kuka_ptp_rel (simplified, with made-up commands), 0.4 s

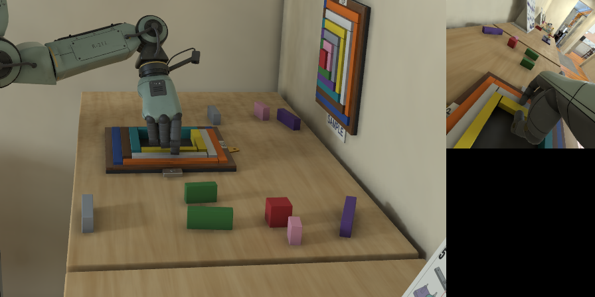R joints -68 -3 104 -36 -106 106, 327 289 17, 6 12 -99, 72 -69 -4, 7, tips 23 36 129, 24 70 131, 8 54 76, -13 51 67. Torso joints 718. Base. Camera 1295 -821 542, -57 75 -33, 79 61 5

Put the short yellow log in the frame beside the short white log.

PTP_REL {A1 2.08, A2 0.51, A3 2.53, A4 -0.71, A5 0.00, A6 -5.72}
GRIP(15.5)
SET_thumb({thumb_x -0.3, thumb_y -7.3, thumb_z 0.1})
SET_index({index_x -1.0, index_y 7.8, index_z 0.0})
SET_middle({middle_x 0.0, middle_y -0.5, middle_z 3.6})
SET_ring({ring_x 0.0, ring_y -1.0, ring_z 3.6})
